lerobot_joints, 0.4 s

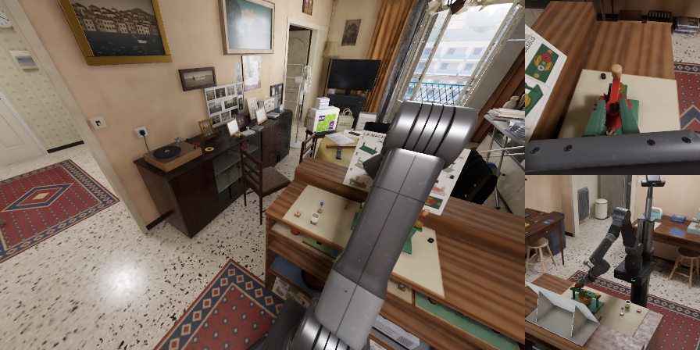R joints 2 40 72 130 -63 95, 635 -131 180, 17 -69 -71, -97 -25 0, 19. Torso joints 513. Base. Camera -95 50 687, 68 47 -57, 57 -82 0
{"j1.pos": 2.1, "j2.pos": 40.1, "j3.pos": 72.4, "j4.pos": 130.3, "j5.pos": -63.0, "j6.pos": 95.3, "grip.pos": 17, "t1.pos": 513.5, "forward.pos": 0.0, "left.pos": 0.0, "turn_left.pos": 0.0}

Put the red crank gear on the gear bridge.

{"j1.pos": 2.1, "j2.pos": 40.9, "j3.pos": 72.7, "j4.pos": 129.9, "j5.pos": -62.3, "j6.pos": 96.3, "grip.pos": 12, "t1.pos": 513.5, "forward.pos": 0.0, "left.pos": 0.0, "turn_left.pos": 0.0}
